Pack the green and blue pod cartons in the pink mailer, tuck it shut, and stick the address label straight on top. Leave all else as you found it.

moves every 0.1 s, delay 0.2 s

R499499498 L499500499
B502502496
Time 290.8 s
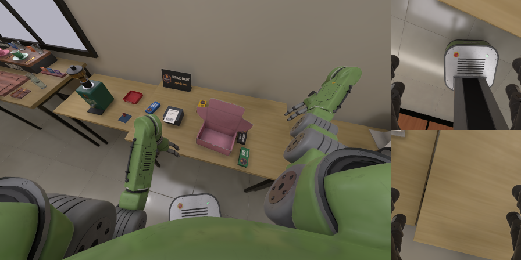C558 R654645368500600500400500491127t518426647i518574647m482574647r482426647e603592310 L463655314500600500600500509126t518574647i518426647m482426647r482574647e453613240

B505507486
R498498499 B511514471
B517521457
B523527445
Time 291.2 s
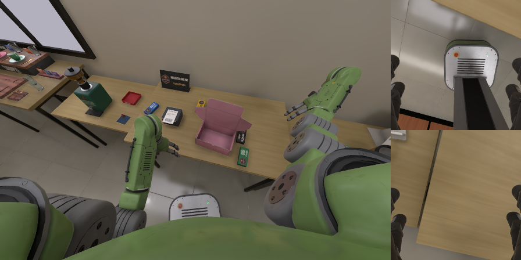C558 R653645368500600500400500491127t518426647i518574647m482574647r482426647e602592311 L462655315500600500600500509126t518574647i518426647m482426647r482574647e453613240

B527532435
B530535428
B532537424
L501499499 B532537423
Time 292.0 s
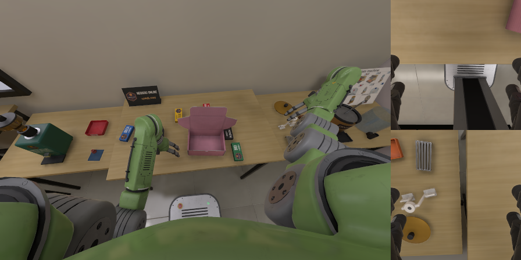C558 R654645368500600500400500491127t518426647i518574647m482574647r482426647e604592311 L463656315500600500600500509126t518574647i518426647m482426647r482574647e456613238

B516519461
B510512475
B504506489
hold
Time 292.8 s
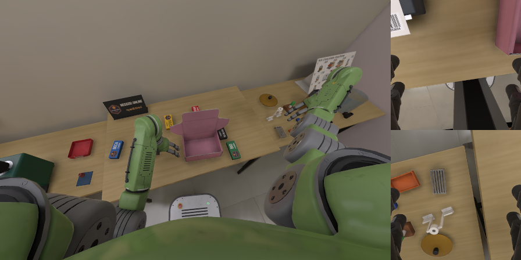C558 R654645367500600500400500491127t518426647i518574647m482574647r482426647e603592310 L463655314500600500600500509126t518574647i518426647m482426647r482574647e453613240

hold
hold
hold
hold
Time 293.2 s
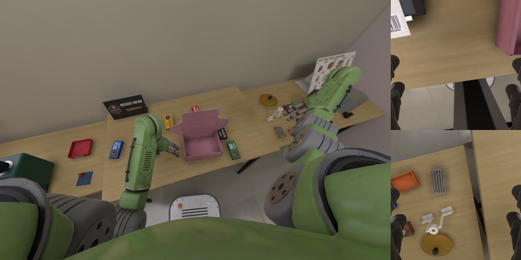C558 R654645368500600500400500491127t518426647i518574647m482574647r482426647e603592310 L463656314500600500600500509126t518574647i518426647m482426647r482574647e454613240

R493500497t500505500i500495500m500495500r500505500 L495500504500492500500t500494500i500506500m500506500r500494500
R486501497500499500500t500511500i500489500m500489500r500511500 L489501510500483500500t500489500i500511500m500511500r500489500
R479502496500498500500t500511500i500489500m500489500r500511500 L483501516500474500500t500489500i500512500m500512500r500488500
R475503495500498500500t500509499i500489499m500489499r500511499 L479501520500469500500t500491500i500511500m500511500r500489500
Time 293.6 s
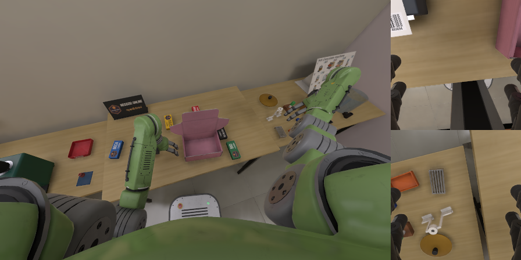C558 R652645368500600500400500491125t518430647i518570647m482570647r482430647e603593310 L462656316500600500599500516124t518570647i518430647m482430647r482570647e453613241

R470505494500498500500t500506500i500489500m500489500r500511500 L476502520500466500500t500494500i500511500m500511500r500489500
R468505493500497500500t500505500i500489500m500489500r500511500 L476501519501465500500t500495500i500511500m500511500r500489500
R466506492500497500500t500506500i500495500m500495500r500505500 L475501517501464501500t500495500i500504500m500504500r500496500
R466506493500497501500t500507500i500496500m500496500r500504500 L475501515501465500500t500493500i500504500m500504500r500496500
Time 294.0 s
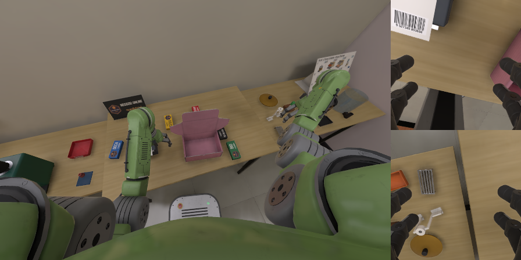C558 R642647366500600500401500488098t518442647i518555647m482555647r482445647e597604307 L453656324500600499582500558097t518558647i518445647m482445647r482555647e454615249

R472504494499497501500t500502500i500499500m500499500e490511497 L478501511501472500500t500498500i500501500m500501500r500499500e496499513
R479503496t500503501i500487500m500487500r500513500e489509497 L483501507500480500500t500497501i500513500m500513500r500487500e497496508
R483502496500499500500t500499500i500498500m500498500r500501500e491508497 L486501505500484501500t500501500i500501500m500501500r500499500e497497507
R483503495500499500500t500502500i500498500m500498500r500502500 L486501504501484501500t500498500i500502500m500502500r500498500
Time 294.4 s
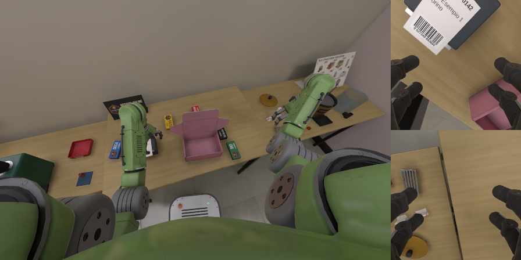C558 R631650364500600500401500484087t518448647i518551647m482551647r482450647e589614304 L445657329501600500552500586087t518552647i518449647m482449647r482551647e452617256

R479501495500498500500t500503500i500505500m500505500r500495500 L482500505501479500500t500497499i500496499m500496499r500504499
R471504493500497500500t500503500 L474502507500472500500i500498500m500498500r500502500
R466505493499497500500 L468503508500467500500i500498500m500498500r500502500
R464506492499497500500 L465505506500465500500
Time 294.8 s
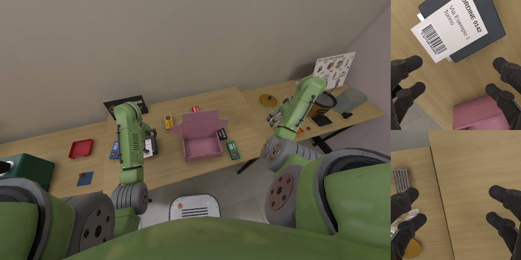C558 R622653362500600500402500481082t518450647i518547647m482547647r482453647e584618302 L438660332500600500523500597081t518550647i518453647m482453647r482547647e451619259

R464505493500497501500 L464504503501464500500
R465507492500497501500e479524485 L463504501501464501500e488506511
R466506493500497501500 L461504499500464501500
R466506493499497501500e481519486 L459505498500464501500e485504511
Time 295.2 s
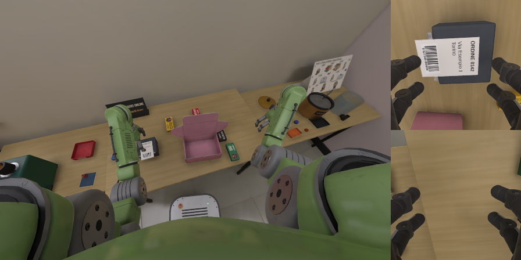C558 R608661359500600500403500477083t518451647i518549647m482549647r482451647e576626296 L424667335501600500473500596082t518549647i518451647m482451647r482549647e447623263

R465505493499497500500 L457506496500465501500
R465507492499497500500e482520485 L456509494500465500500e485505507
R466504494500497501500e484521486 L454507492501465500500e482505508
R467506493499497501500 L453510490500464501500
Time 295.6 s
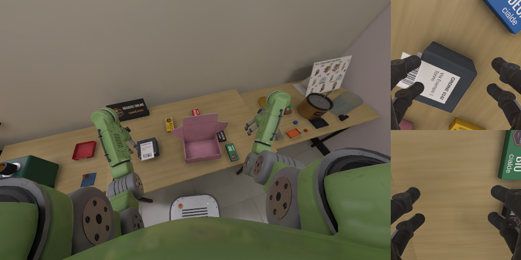C558 R596666357501600500404501473083t518451647i518549647m482549647r482451647e568631290 L409671334500600500433500575082t518549647i518451647m482451647r482549647e442627267

R471503494498497501500e488513490 L452510489500465501500e480501507
R476503495499498501500e489517490 L452511489500466501500e478502507
R482504496e492520492 L459511489500471501500e480505505
R487501497499499501500 L469507492501478501500
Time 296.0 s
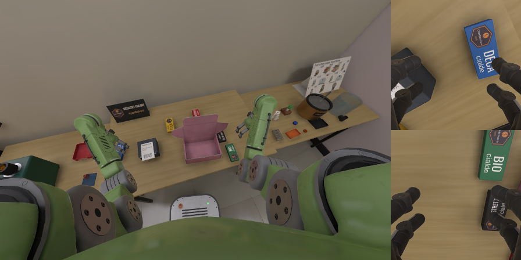C558 R583669355501600501405501469083t518451647i518549647m482549647r482451647e563635285 L390676331500600500405500532082t518549647i518451647m482451647r482549647e434629270

R493500498 L483505494501487501500e489518504
Re497473493 L493501497500495501500e494519504
Re498475493 Le498515503
hold
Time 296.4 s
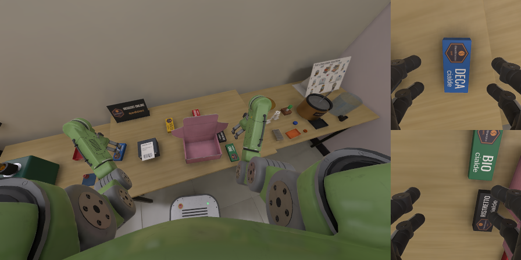C558 R577670354500600501405500468083t518451647i518549647m482549647r482451647e561636284 L376681328500600501400500500082t518549647i518451647m482451647r482549647e427630272

hold
hold
R500498498
L502500498
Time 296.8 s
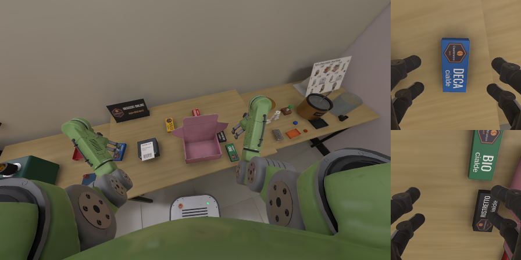C558 R576670354500600500405500468083t518451647i518549647m482549647r482451647e560636283 L375680328499600500400499499082t518549647i518451647m482451647r482549647e427633272

L502500498
hold
hold
L501500500t500499500
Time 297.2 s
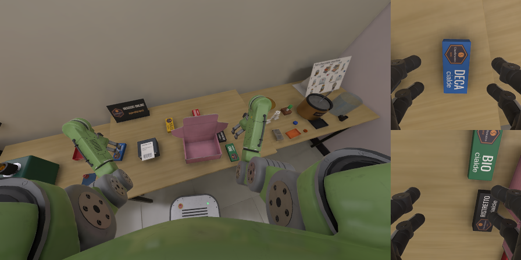C558 R576670354500600501405500468083t518451647i518549647m482549647r482451647e560636283 L376680327500600500400500499082t518549647i518451647m482451647r482549647e427633272

L501508504t500494500i500505500m500505500r500495500
L500517510t500495500
L499526516
L500531518500499500500t500498500i500504500m500504500r500496500
L500529514501499500500t500498500
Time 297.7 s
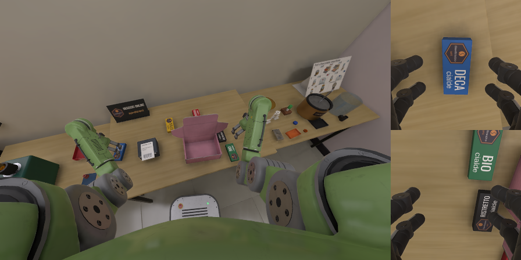C558 R576670354500600501405500468083t518451647i518549647m482549647r482451647e560636283 L376683330500600500400500500074t518545647i518454647m482454647r482546647e427633273

L500524508t500499500i500501500m500501500r500499500
Re498474493 L501520504t500495500i500507500m500507500r500493500e499521503
Re498474494 L501518502t500499500i500501500m500501500r500499500e499523502
R501499498 L501518500
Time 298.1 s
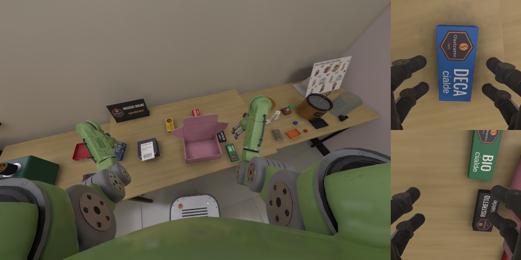C558 R576670354500600501405500468083t518451647i518549647m482549647r482451647e560636283 L376694335501600500400501499069t518543647i518458647m482458647r482542647e425630276

Re498474494 L500515500e498524503
Re498474494 L500509500e499525501
Re498474494 Le500526501
Re498474494 Le498524503
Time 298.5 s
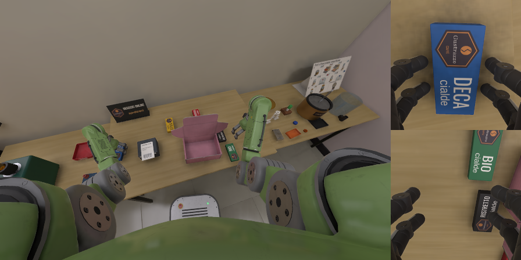C558 R576670354500600501405500468083t518451647i518549647m482549647r482451647e560636283 L376702336500600500400500499066t518541647i518460647m482460647r482540647e425630277

Re498474494 L500499500499500499500e498524503
Re499480495 Le496500505
Re499480495 L500499500e496500505
L501499499500500500500t500497500i500503500m500503500r500497500
L501500498501500501500t500495500i500505500m500505500r500495500
